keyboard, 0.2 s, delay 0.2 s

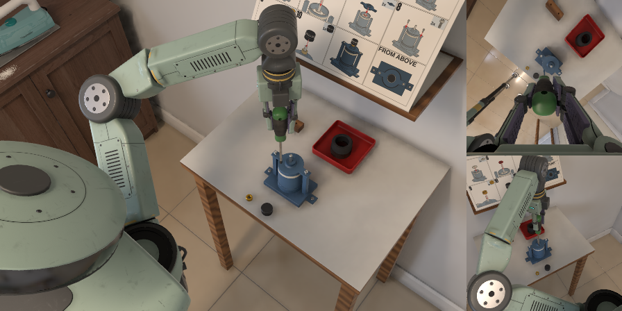R 27 771 638, 0 100 0, 100 0 1, 31. Base. Camera 1064, -8 81 58, 100 10 0

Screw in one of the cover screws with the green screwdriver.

> a2 f3 w16 q23 x31
